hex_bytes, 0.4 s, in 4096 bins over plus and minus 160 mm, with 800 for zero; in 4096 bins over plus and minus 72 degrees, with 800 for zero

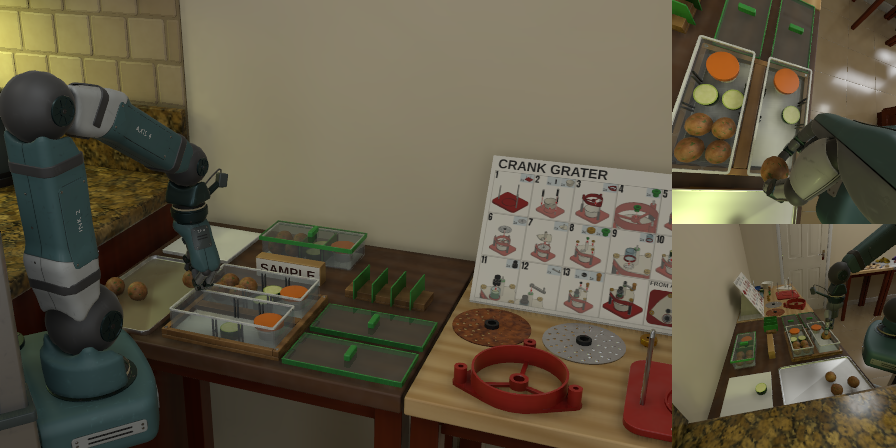R -269 694 1454, -35 80 50, 47 61 -64, 17, tips 15 23 124, 15 66 125, 7 44 65. Base. Camera 797, 0 38 93, 100 1 0

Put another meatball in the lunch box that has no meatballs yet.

83586182A7F48738A6F9A800800800800800800800800800800800800
